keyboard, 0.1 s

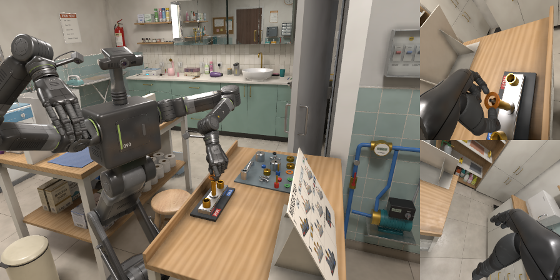R -367 238 698, 0 100 0, 72 0 -69, 96, tips 15 -12 123, 21 106 124, 4 106 125, -13 107 122, -28 104 102. L -7 582 1028, -2 100 1, -33 -1 94, 18, tips 16 -23 107, 17 -68 108, 6 -45 63, -10 -43 56, -22 -42 51. Base. Camera 703, -1 37 93, 100 4 0

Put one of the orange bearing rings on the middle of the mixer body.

L> f1 x15 thumb 0 1 1 index 0 -1 1
